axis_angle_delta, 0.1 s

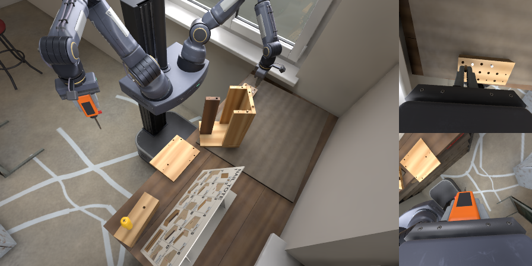R 102 -500 354, 0 0 -100, -50 -86 0, 42. L 435 281 111, 0 0 -100, 8 -100 0, 6. Base. Camera 653 -681 970, -26 47 -84, 79 60 9

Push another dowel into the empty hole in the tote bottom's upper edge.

right position: 0.0 0.0 0.1; rotation: 0.77 -0.64 0.00 0.1; gripper: 3.2
left position: 1.0 -3.1 4.4; rotation: 0.53 0.85 0.00 1.0; gripper: 0.0
base: 0.0 0.0 0.0
